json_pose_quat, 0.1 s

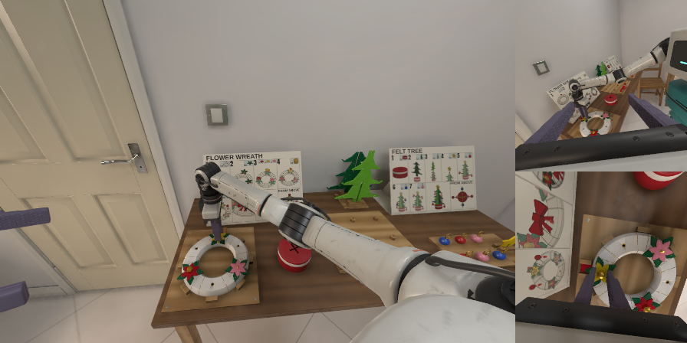R 606 -208 828, 0 -1 -100, -85 52 -1, 25. L 437 97 1164, 3 -96 -28, -100 -2 -3, 128. Base. Head -36 30. Camera 143 -53 1365, 70 -51 -50, -59 -81 0
{"right": {"position": [0.606, -0.208, 0.828], "rotation": [0.001, -0.489, 0.872, -0.004], "gripper": 0.025}, "left": {"position": [0.437, 0.097, 1.164], "rotation": [0.412, 0.566, -0.566, 0.435], "gripper": 0.128}, "base": [0.000, 0.000, 0.000], "head": [-0.627, 0.525]}

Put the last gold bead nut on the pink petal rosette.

{"right": {"position": [0.606, -0.209, 0.833], "rotation": [0.001, -0.491, 0.871, -0.004], "gripper": 0.032}, "head": [-0.625, 0.526]}
